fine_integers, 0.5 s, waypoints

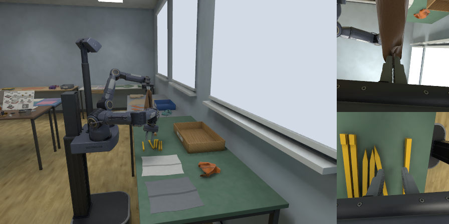R 421 -109 74, -17 -2 -99, -98 -7 17, 32. L 453 243 414, 2 -95 -32, 100 2 0, 2. Base. Camera 312 -1622 688, 17 95 -25, 99 -17 0
42056,-10854,7353,22041,-20516,-1701,3197,45323,24253,41442,14277,14603,-10290,209,0,0,0

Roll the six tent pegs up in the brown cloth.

43286,-6684,7913,23042,-20808,-546,3197,45342,24279,41437,14277,14599,-10297,0,-1,-5,-2
